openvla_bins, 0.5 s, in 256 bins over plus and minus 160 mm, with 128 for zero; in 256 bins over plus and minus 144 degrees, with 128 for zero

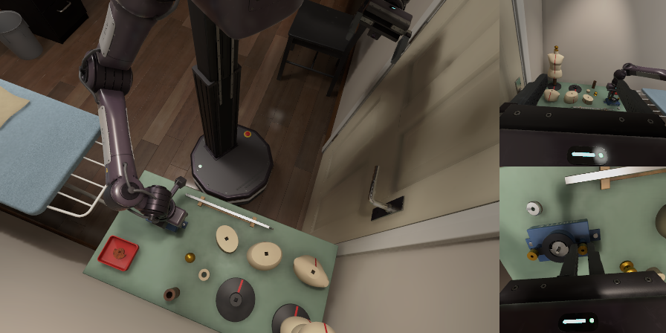R -248 168 802, -8 39 92, 91 39 -9, 14. L 293 -287 587, -45 83 -32, -88 -47 2, 110. Base. Camera 886, 8 -39 -92

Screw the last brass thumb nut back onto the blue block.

128 128 128 124 148 176 22 128 128 128 128 128 128 255 128 128 128
